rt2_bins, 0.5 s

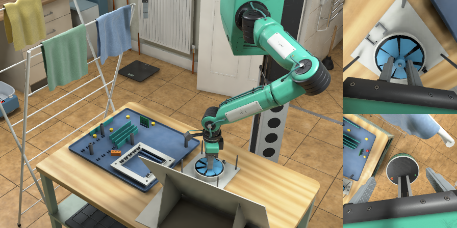R 499 -39 1297, 0 0 -100, 0 -100 0, 110. L 272 549 910, 0 0 -100, -7 -100 0, 28. Base. Camera 503 1781 2018, -5 -82 -58, -100 6 1

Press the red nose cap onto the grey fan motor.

0 128 128 128 128 128 128 0 128 128 140 128 128 128 181 128 128 128
